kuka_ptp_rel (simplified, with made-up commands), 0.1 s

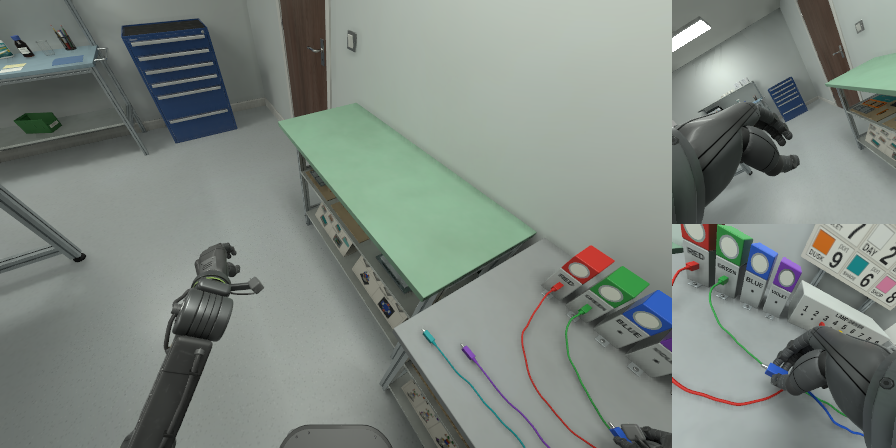R joints -51 0 51 130 18 -53 50, 151 -511 922, 26 0 -97, 25 -97 7, 8, tips 13 29 104, 20 49 106, 6 50 105, -8 35 47, -18 35 43. L joints -12 17 -10 134 -23 -64 55, 462 235 1017, 52 -3 -85, -76 -48 -45, 21, tips 13 -22 105, 20 -57 105, 6 -56 105, -8 -34 55, -18 -33 50. Torso joints 844. Base. Head 0 48. Camera 128 0 1513, 67 0 -74, 0 -100 0

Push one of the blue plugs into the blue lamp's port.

R: PTP_REL {A1 3.11, A2 0.65, A3 0.59, A4 -1.59, A5 -3.80, A6 -2.02, A7 2.61}
R: GRIP(0.0)
L: PTP_REL {A1 -0.04, A2 0.00, A3 0.00, A4 -0.02, A5 -0.03, A6 0.06, A7 0.03}
L: GRIP(21.1)
